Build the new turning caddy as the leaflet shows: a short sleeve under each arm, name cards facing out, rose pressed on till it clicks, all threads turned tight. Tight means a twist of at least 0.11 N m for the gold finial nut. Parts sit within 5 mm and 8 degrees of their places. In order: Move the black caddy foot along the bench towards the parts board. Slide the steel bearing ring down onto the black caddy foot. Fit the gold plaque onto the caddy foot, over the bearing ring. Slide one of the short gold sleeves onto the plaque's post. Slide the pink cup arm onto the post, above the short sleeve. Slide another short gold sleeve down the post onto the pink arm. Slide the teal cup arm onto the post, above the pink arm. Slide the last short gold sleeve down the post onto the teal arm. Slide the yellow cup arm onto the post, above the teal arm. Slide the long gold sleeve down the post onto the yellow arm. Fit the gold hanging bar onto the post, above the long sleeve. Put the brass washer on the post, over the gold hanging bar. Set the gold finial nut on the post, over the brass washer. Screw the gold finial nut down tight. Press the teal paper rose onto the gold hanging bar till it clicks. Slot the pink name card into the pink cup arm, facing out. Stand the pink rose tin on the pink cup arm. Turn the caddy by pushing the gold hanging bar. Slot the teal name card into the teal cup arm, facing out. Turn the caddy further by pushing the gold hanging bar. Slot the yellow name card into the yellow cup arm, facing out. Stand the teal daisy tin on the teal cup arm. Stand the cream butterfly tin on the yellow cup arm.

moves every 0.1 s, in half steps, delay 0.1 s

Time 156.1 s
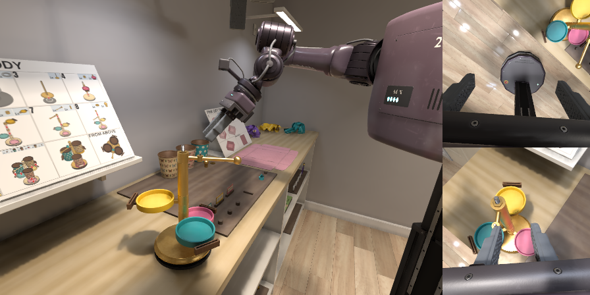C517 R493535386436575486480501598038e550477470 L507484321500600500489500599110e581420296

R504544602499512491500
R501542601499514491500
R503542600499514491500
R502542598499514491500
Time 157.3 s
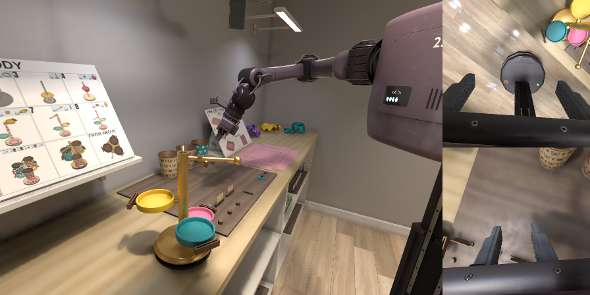C517 R494565457452588503514504599038e591487492 L507484321500600500489500599110e581421297

R502542598499514491500
R503542596499514491500
R503540596500514493500
R504540597500514493500
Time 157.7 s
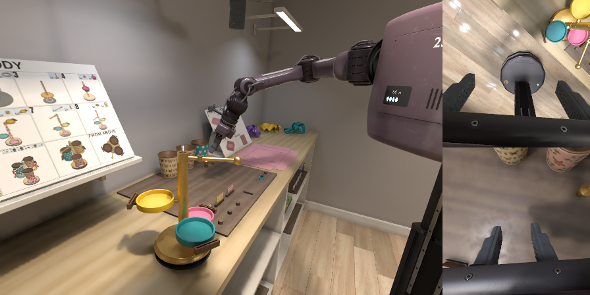C517 R494575480459591507525504597038e592487492 L507484321500600500489500599110e581421296

R502542598499514491500
R503542596499512491500
R502540598500514493500e454508490
R502538598500514493500e444510484
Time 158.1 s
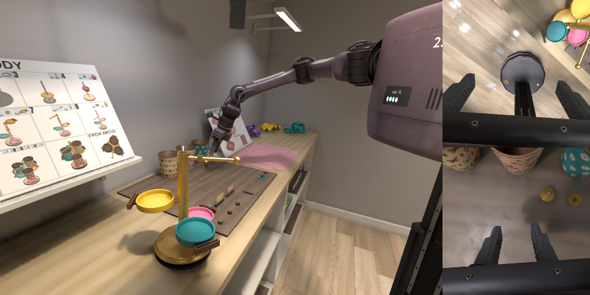C517 R494585502466594510535503594038e587489491 L507484321500600500489500599110e581421296

R502536594500514493500e434514478
R503536584500512493500e431528473
R501528573499510494500e433534465
R504520551500508496500
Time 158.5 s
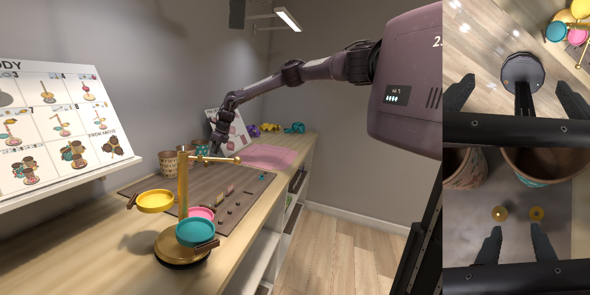C517 R494594524473596512544501590038e574492487 L507484321500600500489500599110e581420296

R503508528
R506502510502502499500
hold
R503496498
